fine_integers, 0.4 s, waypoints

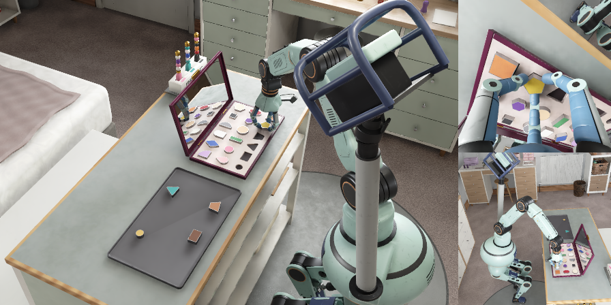R 391 -310 28, 1 -1 -100, -2 100 -1, 29, tips 0 -21 146, 19 12 146, -21 12 146. Base. Camera -97 1076 1272, 30 -66 -69, -90 -44 2
39051,-31019,2845,-328,31297,-136,2923,0,-2064,14624,1913,1170,14598,-2149,1234,14638,0,0,0

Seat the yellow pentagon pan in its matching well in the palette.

39051,-31019,2845,-274,31381,-90,2730,0,-2138,14607,1986,1158,14596,-2252,1246,14638,1,8,1
